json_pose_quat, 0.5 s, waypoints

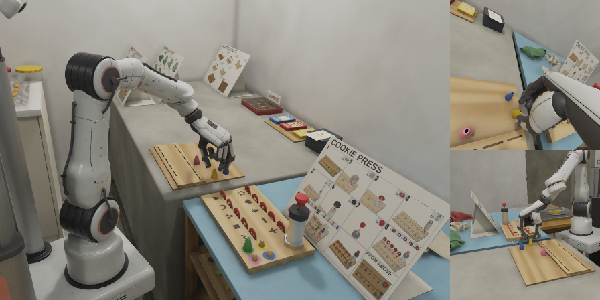R 568 108 888, -1 1 -100, 65 -76 -1, 27, tips 21 42 176, 34 91 178, 9 91 178, -14 57 94, -30 55 85. Base. Camera -196 -792 1520, 60 67 -44, 76 -65 6
{"arm": {"position": [0.568, 0.108, 0.888], "rotation": [0.004, -0.939, -0.344, 0.001], "gripper": 0.027, "thumb": [0.021, 0.042, 0.176], "index": [0.034, 0.091, 0.178], "middle": [0.009, 0.091, 0.178], "ring": [-0.014, 0.057, 0.094], "little": [-0.030, 0.055, 0.085]}, "base": [0.000, 0.000, 0.000]}

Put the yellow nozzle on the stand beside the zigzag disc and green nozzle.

{"arm": {"position": [0.567, 0.107, 0.854], "gripper": 0.013, "thumb": [0.021, 0.049, 0.176], "index": [0.034, 0.080, 0.178], "middle": [0.009, 0.082, 0.178], "little": [-0.030, 0.055, 0.084]}}
